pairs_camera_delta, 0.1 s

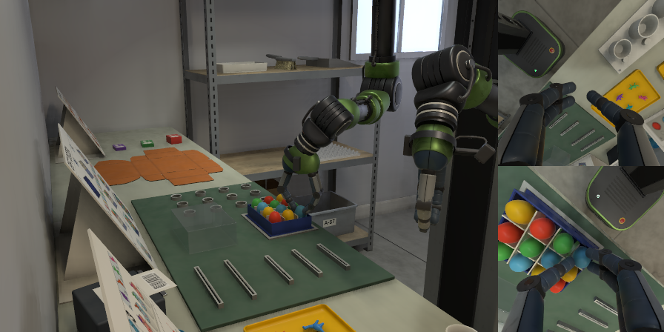R 126 98 1114, 2 96 27, 93 8 -36, 16, tips 0 -17 145, 12 15 147, -12 16 147. L 284 83 731, 2 96 28, -45 25 -86, 16, tips 0 17 146, 12 -16 146, -12 -16 146. Base. Camera 1266, -2 -96 -27

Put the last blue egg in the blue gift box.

R: position x=-1 y=-2 z=+0 grip=-1 thumb thumb_x=+0 thumb_y=-1 thumb_z=+0 index index_x=+0 index_y=+1 index_z=+0 middle middle_x=+0 middle_y=+1 middle_z=+0 | L: position x=+0 y=+0 z=+0 grip=-1 thumb thumb_x=+0 thumb_y=+0 thumb_z=+0 index index_x=+0 index_y=+0 index_z=+0 middle middle_x=+0 middle_y=+0 middle_z=+0 | base forward=+0 left=+0 turn_left=+0.0
